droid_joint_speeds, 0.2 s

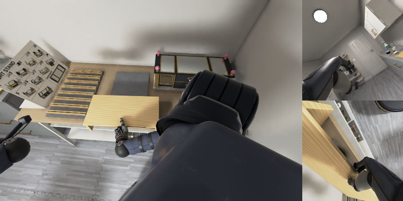R joints -2 21 -46 89 -41 -73 -80, 433 -268 94, 78 -62 0, 0 0 -100, 4, tips 15 36 124, 25 55 125, 3 55 125, -10 40 61, -21 40 55. L joints 84 18 -121 86 5 -95 124, 686 161 356, 65 36 -67, -59 -32 -74, 30, tips 15 -24 125, 24 -69 126, 6 -69 125, -10 -40 66, -21 -39 60. Torso joints 923. Base. Head -57 55. Camera 90 -60 824, 32 -48 -82, -83 -55 0

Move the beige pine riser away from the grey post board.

[0.00, 0.00, 0.00, 0.00, 0.00, 0.00, 0.00, 1.00, 0.000, 0.000, 0.000, 0.000, 0.000, 0.000, 0.000, 0.000, 0.000, 0.000, 0.000, -0.005, -0.001, 0.001, -0.006, 0.00, 0.00, 0.00, 0.00, 0.00, 0.00, 0.00, 0.69, 0.000, 0.000, 0.000, 0.000, 0.000, 0.000, 0.000, 0.000, 0.000, 0.000, 0.000, 0.000, 0.000, 0.000, 0.000, 0.000, 0.000, 0.000, 0.00, 0.00, 0.00]
